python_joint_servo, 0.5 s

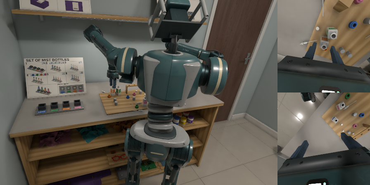R joints 92 14 -80 96 -87 100 -98, 416 3 256, 0 0 -100, 0 100 0, 110. L joints -51 129 12 99 115 -46 155, 425 403 95, -1 -1 -100, -71 -70 1, 47. Torso joints 442. Base. Camera -767 36 663, 89 11 -44, 17 -98 8
right.servo_j([1.609, 0.250, -1.404, 1.671, -1.516, 1.742, -1.713])
right.gripper.move(0.110)
left.servo_j([-0.884, 2.255, 0.215, 1.728, 2.014, -0.795, 2.706])
left.gripper.move(0.047)
torso.move(0.442)
base.move(0.000, 0.000, 0.000)

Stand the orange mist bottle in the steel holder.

left.servo_j([-1.029, 2.279, 0.241, 1.680, 1.996, -0.697, 2.735])
left.gripper.move(0.041)
